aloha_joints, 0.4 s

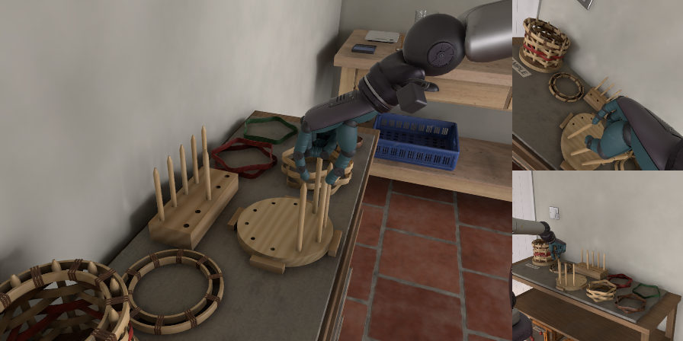R joints -31 -3 -19 110 -5 32 5, 494 95 193, 7 1 -100, 99 16 7, 8, tips 21 28 124, 21 66 126, 6 35 74, -9 33 67, -20 34 60. Torso joints 580. Base. Camera 390 637 525, 31 -80 -52, -93 -36 1
[-0.538, -0.059, -0.336, 1.925, -0.082, 0.555, 0.092, 0.08, 0.021, 0.028, 0.124, 0.021, 0.066, 0.126, 0.006, 0.035, 0.074, -0.009, 0.033, 0.067, -0.020, 0.034, 0.060, 0.580, 0.000, 0.000, 0.000]

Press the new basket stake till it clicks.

[-0.537, -0.058, -0.336, 1.935, -0.082, 0.545, 0.091, 0.08, 0.020, 0.028, 0.124, 0.021, 0.066, 0.125, 0.006, 0.035, 0.074, -0.009, 0.033, 0.067, -0.019, 0.034, 0.060, 0.580, 0.000, 0.000, 0.000]
